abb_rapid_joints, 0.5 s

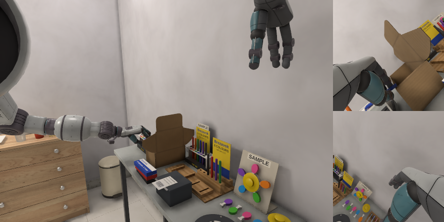R joints 2 120 12 117 93 -48 41, 601 -415 546, 0 0 -100, 100 0 0, 119, tips 21 -14 152, 30 130 154, 6 130 155. L joints 22 52 -33 97 8 -7 36, 712 316 99, 60 -16 -79, -70 38 -61, 6, tips 21 -45 154, 30 -70 155, 6 -72 155. Torso joints 552. Base. Camera 77 -639 542, 63 75 -21, 76 -65 -4
T_ROB_R: MoveAbsJ [1.8,119.5,12.0,117.0,93.3,-47.9,40.9], vmax, fine, tool0;
T_ROB_R: g_MoveTo 119.0;
T_ROB_R: Set_thumb [21.3,-13.6,151.9];
T_ROB_R: Set_index [30.0,129.6,153.6];
T_ROB_R: Set_middle [5.7,130.3,154.5];
T_ROB_L: MoveAbsJ [22.4,52.4,-33.5,97.2,8.4,-6.6,36.3], vmax, fine, tool0;
T_ROB_L: g_MoveTo 6.0;
T_ROB_L: Set_thumb [21.3,-44.9,153.7];
T_ROB_L: Set_index [30.1,-70.4,155.4];
T_ROB_L: Set_middle [5.7,-72.2,154.5];
Set_torso [552.0];
Set_base [0.0,0.0,0.0];

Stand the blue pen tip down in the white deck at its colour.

T_ROB_L: MoveAbsJ [22.7,53.3,-33.5,98.4,8.9,-7.4,36.6], vmax, fine, tool0;
T_ROB_L: g_MoveTo 0.0;
T_ROB_L: Set_thumb [22.3,-55.5,149.8];
T_ROB_L: Set_index [29.1,-62.4,152.4];
T_ROB_L: Set_middle [5.7,-69.2,152.7];
Set_base [0.0,0.1,0.0];
